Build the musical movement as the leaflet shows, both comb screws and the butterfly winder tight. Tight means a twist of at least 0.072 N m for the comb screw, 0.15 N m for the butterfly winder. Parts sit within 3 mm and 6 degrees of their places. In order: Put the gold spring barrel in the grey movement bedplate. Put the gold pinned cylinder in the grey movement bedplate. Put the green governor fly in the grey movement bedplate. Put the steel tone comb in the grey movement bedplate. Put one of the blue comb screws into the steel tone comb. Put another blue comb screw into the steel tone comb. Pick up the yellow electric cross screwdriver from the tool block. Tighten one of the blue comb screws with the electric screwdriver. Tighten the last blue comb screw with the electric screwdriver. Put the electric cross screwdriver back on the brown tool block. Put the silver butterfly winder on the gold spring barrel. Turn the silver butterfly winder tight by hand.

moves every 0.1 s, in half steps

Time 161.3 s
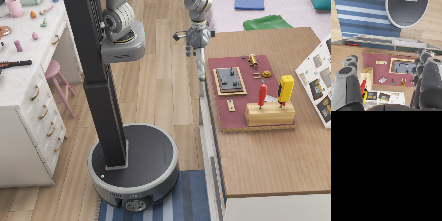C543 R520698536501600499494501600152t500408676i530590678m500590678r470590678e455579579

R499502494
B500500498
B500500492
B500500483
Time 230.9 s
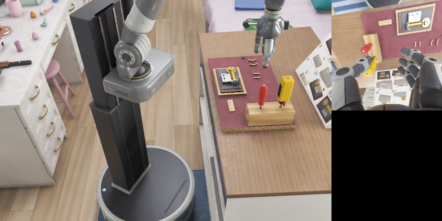C543 R589687527500600500516500599072t500449676i530544678m500544678r470544678e497586518

R570504413500480498500t500509500i500496500m500496500r500496500
R567504417500480500500t500502500i500502500m500502500r500502500
R559506427500482500500t500502500
R537514452498490498500
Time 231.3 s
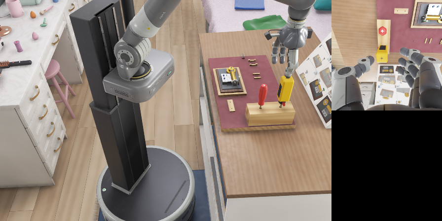C543 R604687509499600501501499600066t500454676i530543678m500543678r470543678e509595510

R518522476497496496500
R505514495m500501500r500501500
R500506500
R500502500500500500500
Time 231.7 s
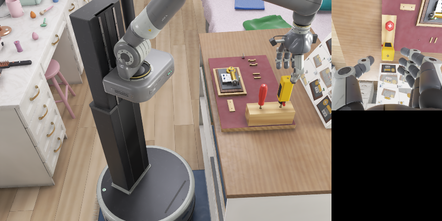C543 R607690505500600500499500600067t500454676i530544678m500544678r470544678e511597509

hold
hold
R498518502
R498534500
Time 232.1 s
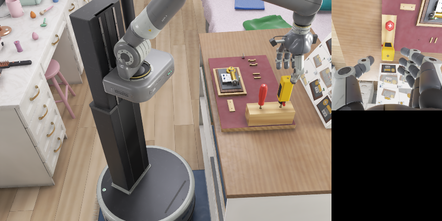C543 R607691505500600500499500600067t500454676i530544678m500544678r470544678e512597508

R498550500
R498562500
R500566500
R500566498
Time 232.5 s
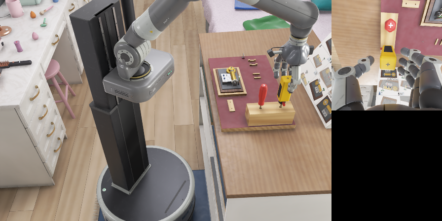C543 R607704506500600500499500600067t500454676i530544678m500544678r470544678e515600507

R500566498
R498564500
R498556500
R500546500
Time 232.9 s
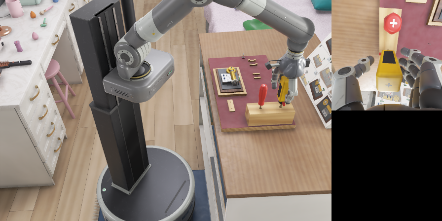C543 R606717505500600500499500600067t500454676i530544678m500544678r470544678e519604505

R500532500
R500520500
R498510500
hold
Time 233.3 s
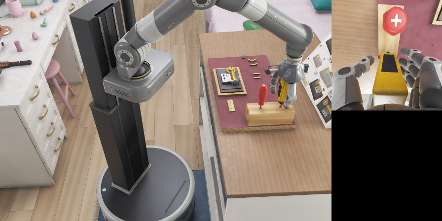C543 R606722506500600500499500600067t500454676i530544678m500544678r470544678e521606505

hold
Rt500504500i500496500m500496500r500496500
Rt500512500i500488500m500488500r500488500
Rt500512500i500488500m500488500r500488500
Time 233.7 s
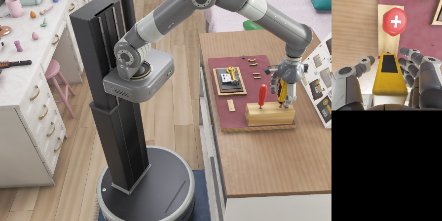C543 R606722506500600500499500600060t500457676i530540678m500540678r470540678e520606505

Rt500512500i500488500m500488500r500488500
Rt500512500i500488500m500488500r500488500
Rt500502500i500500499m500499500r500500499
Rt500506497i500500499m500497498r500500499
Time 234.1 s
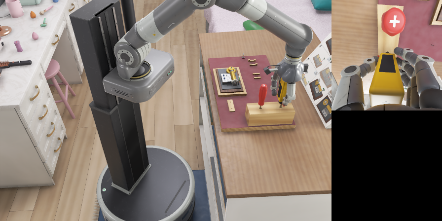C543 R606722506500600500499500600039t500469676i530527678m500531679r470527678e520606505

Rt500514494i500497498m500492497r500497498
Rt500519492i500492497m500488496r500492497
Rt500516494i500493498
Rt500518494i500492498m500481495r500491498
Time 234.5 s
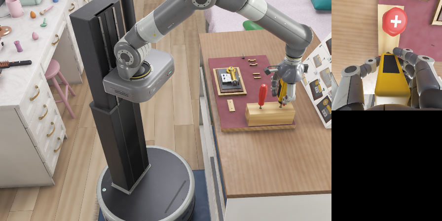C543 R606722506500600500499500600037t500474673i530523675m500534678r470525676e521606505

Ri500494500m500479495
Rm500478495r500492499
Rt500517494m500476494
Rt500518494
R500500498m500475494
hold
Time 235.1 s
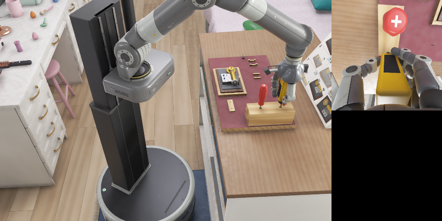C543 R606722505500600500499500600036t500475674i530519676m500534679r470520676e520606505

Rt500519493i500497499m500474493r500495499
R500500500
Rt500518494
hold
R500492500t500516494i500499500m500475493r500497499
R500476500t500516494
R500454500t500515495i500500501m500476494r500498500
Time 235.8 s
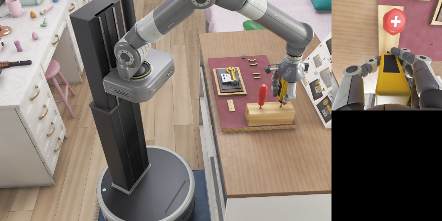C543 R607720505500600500499500600036t500475675i530518676m500534679r470520676e520605505

R500436498t500514495
R498426500i500501500m500477494
R498426502t500513496m500480495r500499500
R487436517t500512496
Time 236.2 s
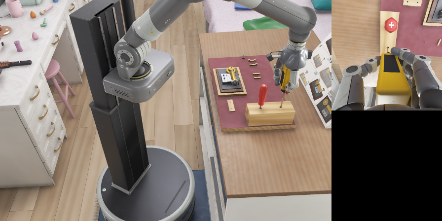C543 R606704505500600500499500600036t500475675i530518676m500534679r470520677e515600507

R465458542i500501500m500478494
R445480564t500511496
R434494578i500502500
R429504583
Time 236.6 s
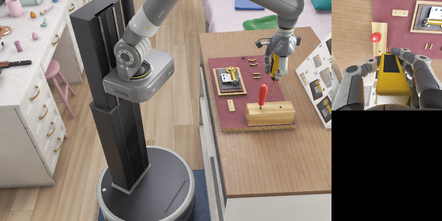C543 R596698518501600500499500600036t500475675i530518676m500534679r470520677e505591513

R427506586
R427506586
R428504588
R427504586
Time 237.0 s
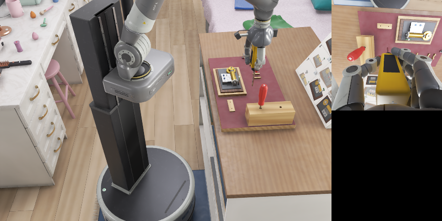C543 R579700538501600500499500600036t500475675i530519676m500534679r470520677e494584521

R429506585
R429506585
R427506586
R434512576
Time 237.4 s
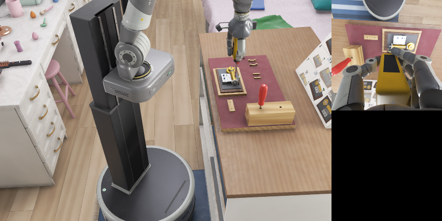C543 R563701557501600499499501600036t500474675i530519676m500534679r470520677e485581528

R447524562
R469532539
R487532517
R496524503
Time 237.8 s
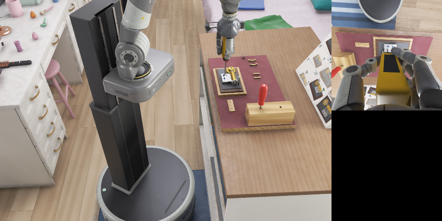C543 R555707567500600499499501600036t500474675i530519676m500534679r470520677e485581530

hold
R500502500
hold
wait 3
R500502500
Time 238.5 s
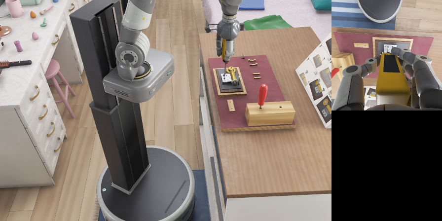C543 R555708567500600500499500600036t500474675i530519676m500534679r470520677e486581530

hold
hold
hold
R500506498502500500500
R500512498504500499500
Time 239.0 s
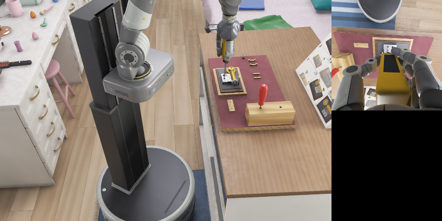C543 R555709567500600501499499600036t500474675i530519676m500534679r470520677e486581530

R500514498
R500512500
R498512500t500512497i500500501m500476493r500498499
R498514500
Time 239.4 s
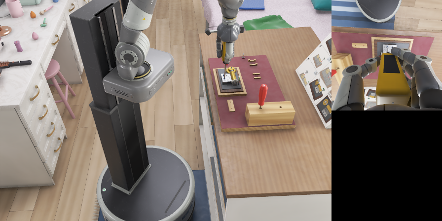C543 R556711567501600502499498600036t500475675i530519676m500534679r470520677e488581529

hold
hold
Rm500478494
R498514498
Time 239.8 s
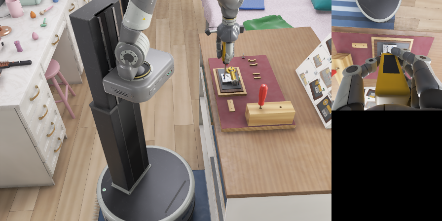C543 R556711567501600502499498600036t500474675i530519676m500534679r470519676e488581529

hold
hold
hold
Rt500511497m500479494r500499500
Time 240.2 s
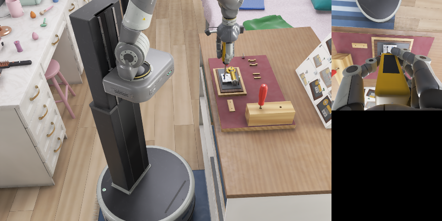C543 R556711566501600502499498600036t500474675i530519676m500534679r470519676e488581529

hold
hold
hold
hold
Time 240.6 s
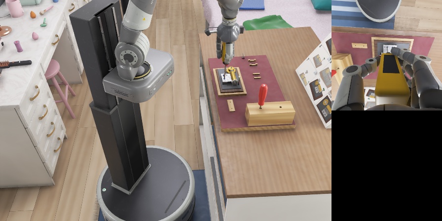C543 R556712566501600502499498600036t500474675i530519676m500534679r470519676e488581529

R500512500
hold
R498512500
hold
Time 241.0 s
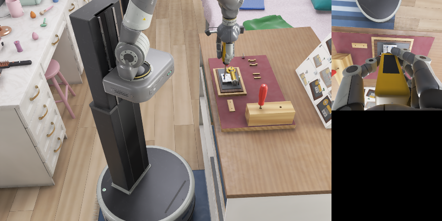C543 R556712567501600502499498600036t500474675i530519676m500534679r470519676e488582529

hold
hold
hold
R500512500
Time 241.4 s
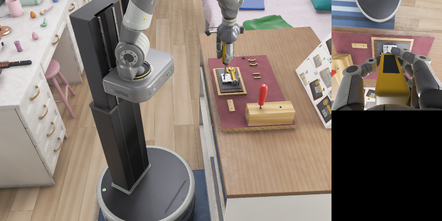C543 R556712567501600502499498600036t500474675i530519676m500534679r470519676e488582529

hold
R498512498
hold
R498512500
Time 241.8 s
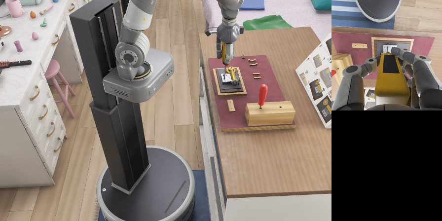C543 R555712566501600502499498600036t500474675i530519676m500534679r470519676e488582529

hold
hold
hold
hold
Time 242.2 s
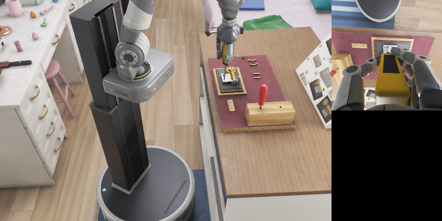C543 R556712567501600502499498600036t500474675i530519676m500534679r470519676e488582529

hold
hold
hold
hold
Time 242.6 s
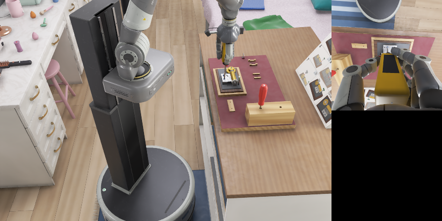C543 R556712567501600502499498600036t500474675i530519676m500533679r470519676e488582529

R500510500
hold
Rt500510498r500500499
hold
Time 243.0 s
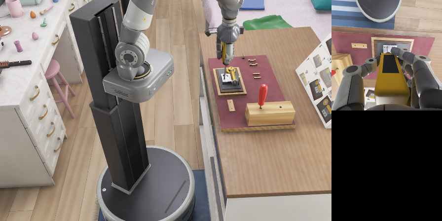C543 R556712567501600502499498600036t500474675i530518676m500533679r470520676e489582529

R498512500
Rt500511497i500501500m500478494r500499500
hold
hold
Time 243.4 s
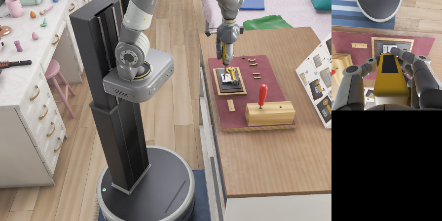C543 R555712567501600502498499600036t500474675i530518676m500533679r470520676e489582529

hold
Rm500479494
R502508500i500503501m500482495
R502502500500502500500
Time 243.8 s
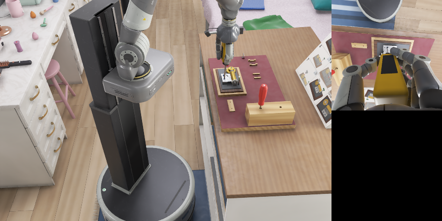C543 R555712567500600502497498600036t500474675i530517676m500533679r470520676e489582529

R502500500500498500500
R502500500500492500500m500478494
R502496500500492500500
R500492500500496500500
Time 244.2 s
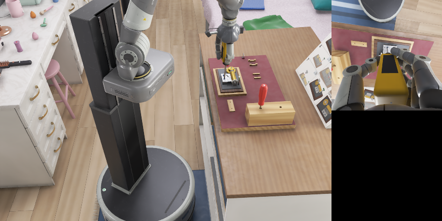C543 R556712567500600502490498600036t500473676i530518676m500533679r470519676e489582529

R501486504t500511497m500480494r500501501
R498482511
R500486520m500481495r500502501
R500494529t500510497m500483495
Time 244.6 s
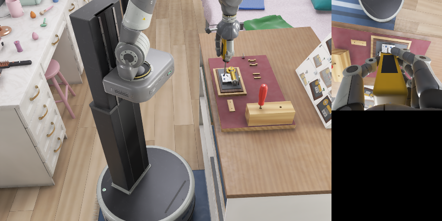C543 R556709569500600502490498599037t500473676i530518676m500533679r470519677e487581530

R499500527m500483496
Rt500509497i500502500r500503500
R500500502
Rm500481495
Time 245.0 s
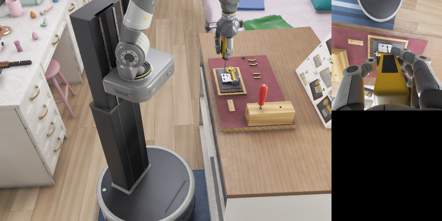C543 R556709573500600501490499600037t500473676i530519676m500533679r470519676e488582530

Rm500479494r500502501
R498504500t500511497r500501501
R498510500i500501500
R498514502
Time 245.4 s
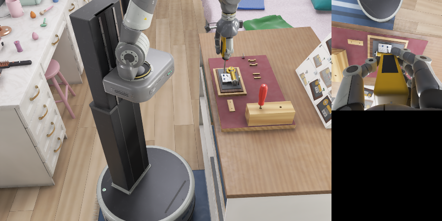C543 R555709573500600502490498600037t500474676i530519676m500533679r470519677e489582530

R498514500t500510497m500481495
R498512500
R500512500
R500514500
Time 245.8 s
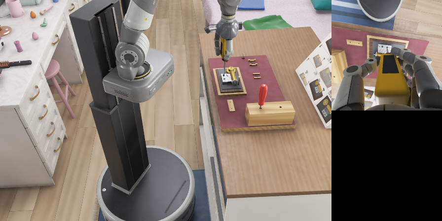C543 R555711573500600502490498600036t500474676i530519676m500534679r470519677e490582530

R500514500
hold
hold
hold
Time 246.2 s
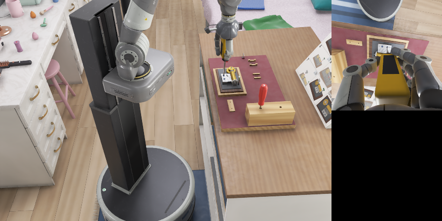C543 R556711573501600502490498599036t500474676i530519676m500534679r470519677e490582530

hold
hold
hold
hold
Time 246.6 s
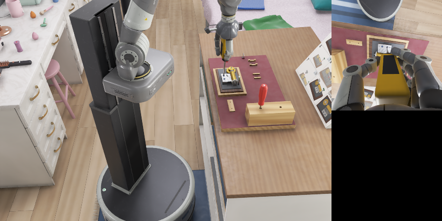C543 R556711573501600502490498599036t500474676i530519676m500534679r470519677e490582530

R498514498
hold
hold
hold
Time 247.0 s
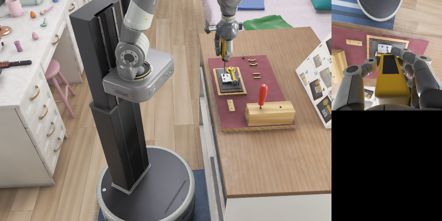C543 R555712573501600502490498599036t500474676i530519676m500534679r470519677e490582530

hold
hold
hold
hold
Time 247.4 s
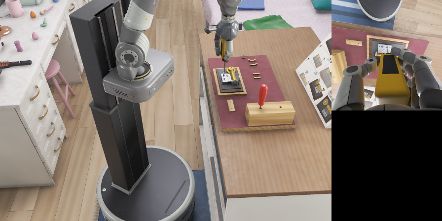C543 R555712573501600502490498599036t500474676i530519676m500534679r470519677e490582530

hold
R500512500
hold
hold
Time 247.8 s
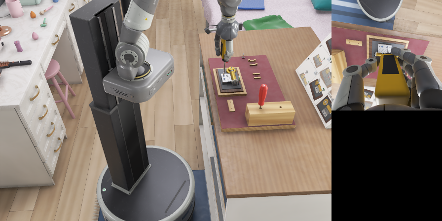C543 R556712573501600502490498599036t500474676i530519676m500534679r470519677e490582530

R498512500
hold
hold
R498512498
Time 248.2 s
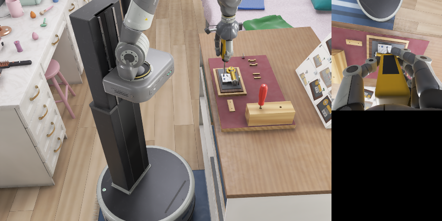C543 R556712573501600502490498600036t500474676i530519676m500534679r470519677e491583530

hold
hold
hold
hold
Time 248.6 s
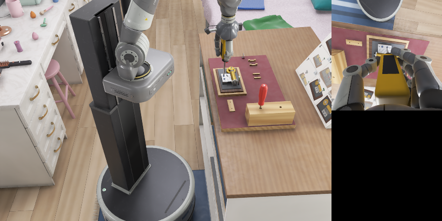C543 R555712573501600502490498599036t500474676i530519676m500534679r470519677e491582530

hold
R500512500
R500510500
hold
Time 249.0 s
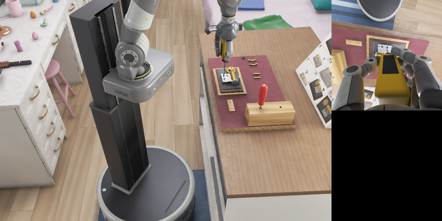C543 R555712573500600502490498599036t500474676i530519676m500534679r470519677e491583530

hold
hold
hold
hold
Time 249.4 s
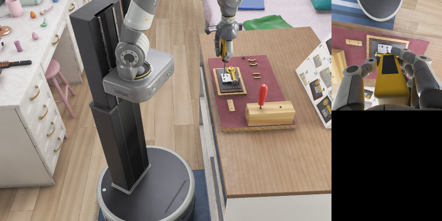C543 R555712573500600502489498599036t500474676i530519675m500533679r470520677e491583530

R498512500
hold
Ri500504502m500482495r500499499
hold
hold
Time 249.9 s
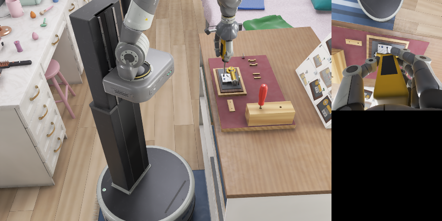C543 R555713573500600502488498599037t500473676i530518676m500533678r470520676e491583530

R500506500t500511497m500480495
R500502500498500500500t500512496i500502501m500479494r500499500
R500500500498494500500
R500500500500490500500
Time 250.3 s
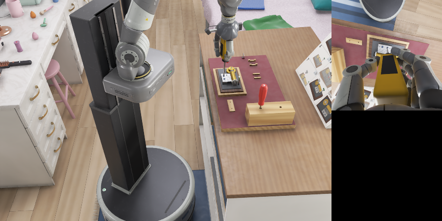C543 R555712573500600501484499599037t500473676i530519676m500533678r470520676e491583530

R500496500500494500500
R500488500
R502474500
R506464491t500511497m500480495r500501500
